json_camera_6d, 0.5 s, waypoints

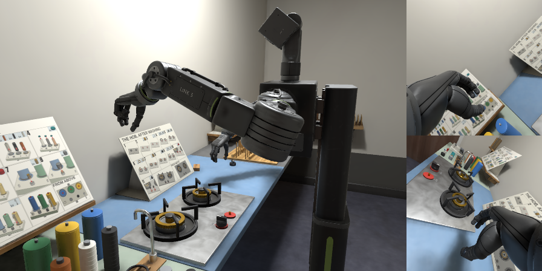R 81 110 1438, -1 98 20, -79 11 -60, 50, tips 13 8 104, 20 71 105, 5 71 105, -8 34 56, -18 33 50. L -205 -30 841, -28 87 40, 76 46 -46, 22, tips 13 -22 104, 20 -56 105, 5 -56 105, -8 -34 55, -18 -33 50. Base. Camera 555, 0 -98 -21
{"right": {"position": [0.081, 0.110, 1.438], "rotation": [0.611, 0.163, -0.774, -0.791, 0.112, -0.601], "gripper": 0.050, "thumb": [0.013, 0.008, 0.104], "index": [0.020, 0.071, 0.105], "middle": [0.005, 0.071, 0.105], "ring": [-0.008, 0.034, 0.056], "little": [-0.018, 0.033, 0.050]}, "left": {"position": [-0.205, -0.030, 0.841], "rotation": [0.585, -0.170, 0.793, 0.760, 0.456, -0.463], "gripper": 0.022, "thumb": [0.013, -0.022, 0.104], "index": [0.020, -0.056, 0.105], "middle": [0.005, -0.056, 0.105], "ring": [-0.008, -0.034, 0.055], "little": [-0.018, -0.033, 0.050]}, "base": [0.000, 0.000, 0.000]}

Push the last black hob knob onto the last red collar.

{"right": {"position": [0.109, 0.087, 1.568], "rotation": [0.013, 0.207, -0.978, -1.000, -0.009, -0.015], "gripper": 0.051, "thumb": [0.013, 0.008, 0.104], "index": [0.020, 0.071, 0.105], "middle": [0.005, 0.071, 0.105], "ring": [-0.008, 0.034, 0.055], "little": [-0.018, 0.033, 0.050]}, "left": {"position": [-0.205, -0.030, 0.841], "rotation": [0.585, -0.170, 0.793, 0.760, 0.456, -0.463], "gripper": 0.021, "thumb": [0.013, -0.022, 0.104], "index": [0.020, -0.056, 0.105], "middle": [0.005, -0.057, 0.105], "ring": [-0.008, -0.034, 0.055], "little": [-0.018, -0.033, 0.050]}, "base": [0.000, 0.000, 0.000]}
